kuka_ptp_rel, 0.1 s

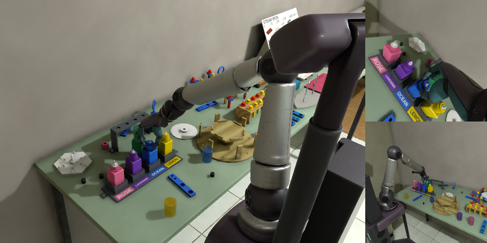R joints 45 21 41 111 14 21 -44, 531 -10 112, 0 0 -100, 93 37 0, 22, tips 15 27 124, 24 64 125, 6 65 125, -10 42 56, -22 42 51. Torso joints 604. Base. Camera -188 667 880, 54 -63 -56, -74 -67 5

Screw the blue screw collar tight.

PTP_REL {A1 0.09, A2 0.09, A3 0.13, A4 -0.07, A5 0.01, A6 0.11, A7 -0.18}
GRIP(7.5)
SET_thumb({thumb_x -0.2, thumb_y -3.8, thumb_z 0.9})
SET_index({index_x 0.0, index_y 1.9, index_z 0.4})
SET_middle({middle_x -0.3, middle_y 1.6, middle_z 0.9})
